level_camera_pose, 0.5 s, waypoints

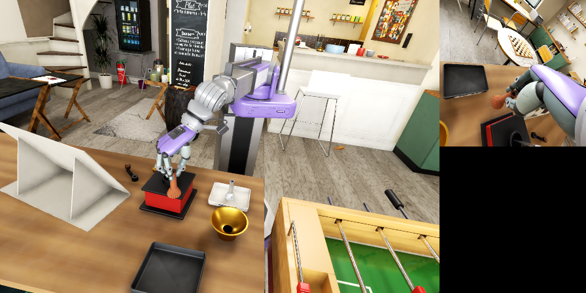R -88 385 522, 0 100 1, -82 1 -58, 8, tips 14 36 121, 24 59 122, 6 60 122, -8 29 65, -17 31 56. Base. Camera 612, 5 48 87, 100 -10 0
R478596381500600501418501442008t500500500i500500500m500500500r500500500l500500500 B500500500

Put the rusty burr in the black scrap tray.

R484613354500600500434500425000t502517492i498490497m500492496r500500498l500500501
